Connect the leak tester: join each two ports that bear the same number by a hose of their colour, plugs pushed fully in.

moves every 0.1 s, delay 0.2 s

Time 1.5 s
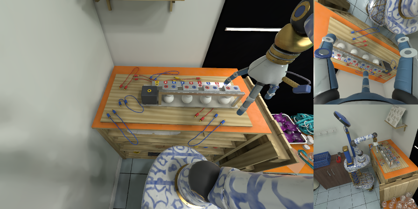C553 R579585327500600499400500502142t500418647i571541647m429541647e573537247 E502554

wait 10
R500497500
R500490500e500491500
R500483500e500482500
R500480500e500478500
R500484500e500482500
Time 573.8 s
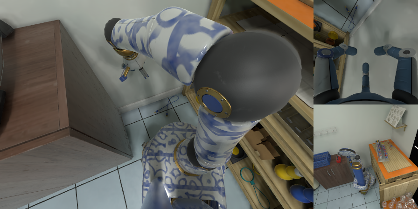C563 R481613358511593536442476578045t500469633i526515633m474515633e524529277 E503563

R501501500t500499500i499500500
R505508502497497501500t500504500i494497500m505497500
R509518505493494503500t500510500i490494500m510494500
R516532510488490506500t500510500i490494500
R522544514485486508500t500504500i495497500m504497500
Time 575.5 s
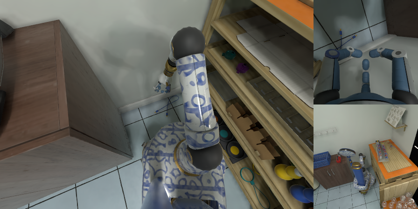C563 R504688371467592477413480545019t500482633i515509633m485509633e523566336 E503563

R501558501500499501500e503545521
R502559501
R501558501
R501558500501499500500
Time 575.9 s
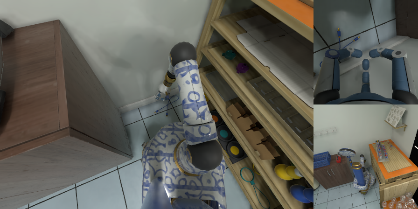C563 R505714372466591475413480545019t500482633i515509633m485509633e525587346 E503563

R501557500
R501553501500500500500
R500545501
R500534501501500500500e499535499
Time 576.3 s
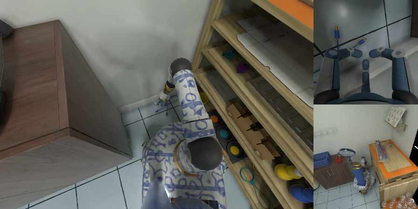C563 R505739372466590474413480544019t500482633i515509633m485509633e527610350 E503563

R500521501
R500511500
R500505500
hold
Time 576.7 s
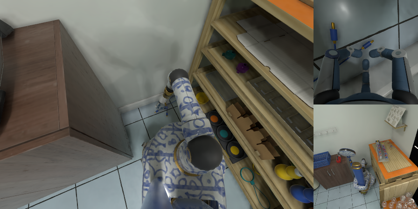C563 R505749372466590475413479544019t500482633i515509633m485509633e527621349 E503563

hold
hold
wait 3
R500507500
R501515500
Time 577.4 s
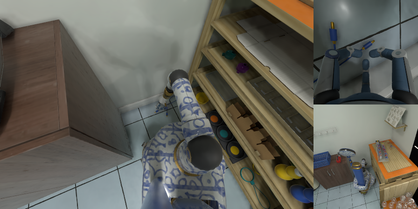C563 R505750372466591475413479544019t500482633i515509633m485509633e527621349 E503563

R501518500
R501516500
R500510499
R500503500
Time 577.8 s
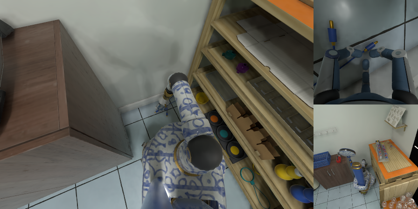C563 R506756372466591475413479544019t500482633i515509633m485509633e528629348 E503563

hold
hold
hold
R500502500
R500504500
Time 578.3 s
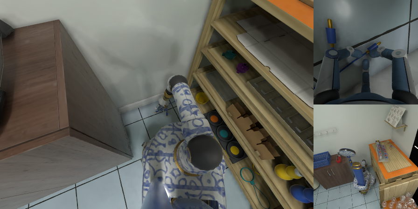C563 R506758372466591475413479544019t500482633i515509633m485509633e528629348 E503563

R500505500
R500504500
R500503500
R500503500
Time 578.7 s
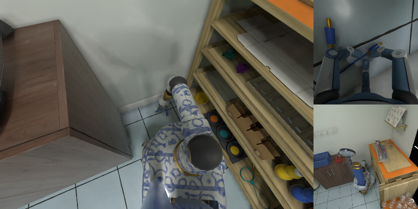C563 R506759372466591475413479544019t500482633i515509633m485509633e528632347 E503563

R500500500
R500499499
hold
hold
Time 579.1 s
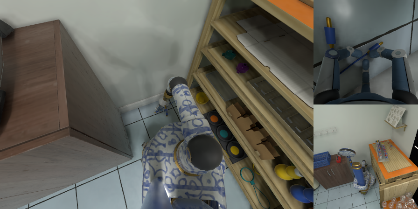C563 R506760372466591475413479544019t500482633i515509632m485509633e528632347 E503563

hold
Ri501500501
Rt500504500i497498501m503498500
Rt500502499i498499499m502498499
Rt500504498i495497497m506497497
Rt500506496i492495494m509495494
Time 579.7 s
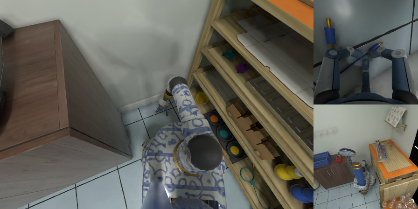C563 R506759372466591475413479544015t500484633i513508633m486508633e528632347 E503563

Rt500506497i492495495
Rt500498502i503502503m498501503
Rt500497503i504503504
R500500500
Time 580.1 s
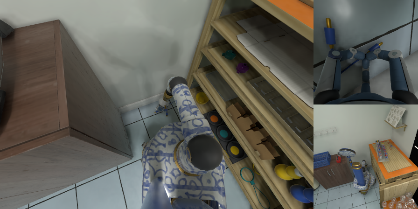C563 R506760372466591475413479544001t500490629i507503628m493504629e528632347 E503563

R500501500
R500502500
Rt500504501i497499501m504498500
Rt500505500i497498501
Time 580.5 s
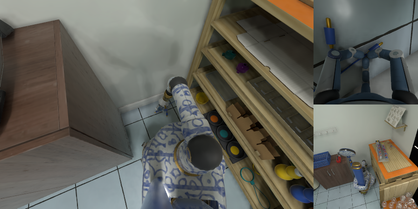C563 R506760372466591475413479544010t500487632i511506632m489506633e528632347 E503563

Rt500505500i497498501m505497500
Rt500505500i497498501m505497500
Rt500505500i496498501
Rt500506499
